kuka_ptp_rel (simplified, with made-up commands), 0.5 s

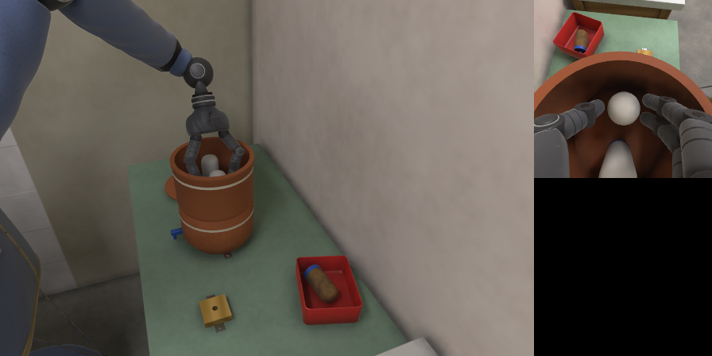R joints 146 -7 -131 99 -75 50 -12, 664 17 235, 0 -46 -89, -100 -1 0, 56, tips 0 -40 176, 15 39 178, -15 38 178. Torso joints 378. Base. Camera 477 -759 761, 32 76 -56, 92 -38 1

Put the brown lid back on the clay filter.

PTP_REL {A1 2.49, A2 -0.98, A3 -1.61, A4 -0.68, A5 1.13, A6 2.49, A7 -1.49}
GRIP(57.6)
SET_thumb({thumb_x 0.0, thumb_y 0.6, thumb_z 1.0})
SET_index({index_x 0.0, index_y -1.0, index_z -0.1})
